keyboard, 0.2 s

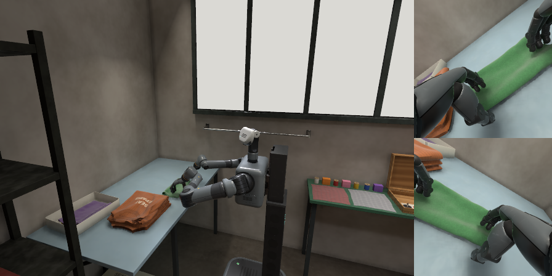R -163 842 1774, -9 98 -16, -94 -3 34, 61, tips 17 8 124, 27 85 125, 6 86 125, -16 86 121. L -218 840 1592, -3 100 8, 94 5 -33, 61, tips 17 -8 123, 27 -85 125, 6 -86 125, -16 -86 121. Base. Camera 1680, 0 26 97, 100 1 0

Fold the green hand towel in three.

R> d1 f9 s1 L> d1 f9 s1 x1
